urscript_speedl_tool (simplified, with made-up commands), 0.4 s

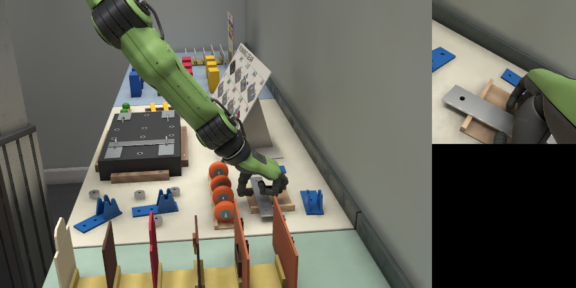R 90 552 968, -1 99 14, 100 0 7, 24, tips 17 20 107, 17 73 108, 6 44 74, -10 40 66. Base. Camera 566, -1 39 92, 100 3 0

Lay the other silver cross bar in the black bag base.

speedl(in_tool([-0.002, -0.001, 0.013, 0.00, 0.00, 0.00]), a=5)
rq_move(197)
set_thumb([-0.001, 0.004, -0.001])
set_index([-0.002, -0.007, -0.002])
set_middle([0.000, 0.000, 0.000])
set_ring([0.000, 0.000, 0.000])
set_base([0.000, 0.000, 0.000])
